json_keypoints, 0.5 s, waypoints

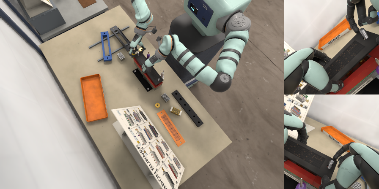R 517 19 131, -3 44 -90, 100 6 0, 29, tips 13 11 92, 13 69 92, 5 38 54. L 512 115 120, 5 -3 -100, -100 -6 -5, 32, tips 13 -16 104, 18 -63 105, 3 -59 104. Base. Camera 782 453 940, -18 -26 -95, -85 52 2
{"right": {"points": [519.9, -34.2, 238.4, 492.0, 17.3, 130.7, 541.2, 20.2, 130.6], "thumb": [13.1, 11.3, 91.8], "index": [12.9, 68.8, 91.9], "middle": [5.2, 37.7, 53.7]}, "left": {"points": [505.5, 119.2, 239.4, 486.1, 113.8, 118.2, 538.1, 117.1, 121.0], "thumb": [12.6, -16.4, 103.8], "index": [18.0, -63.2, 104.9], "middle": [3.3, -59.3, 103.8]}, "base": [0.0, 0.0, 0.000]}

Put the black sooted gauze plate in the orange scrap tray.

{"right": {"points": [519.4, -34.0, 255.4, 499.4, 17.9, 147.7, 533.8, 19.9, 147.7], "thumb": [13.7, 23.2, 88.6], "index": [14.8, 54.9, 87.8], "middle": [5.2, 37.7, 53.6]}, "left": {"points": [505.7, 119.4, 257.0, 493.3, 114.5, 136.3, 530.7, 116.8, 138.2], "thumb": [13.8, -32.0, 100.9], "index": [17.5, -50.0, 102.9], "middle": [3.3, -57.6, 103.4]}}
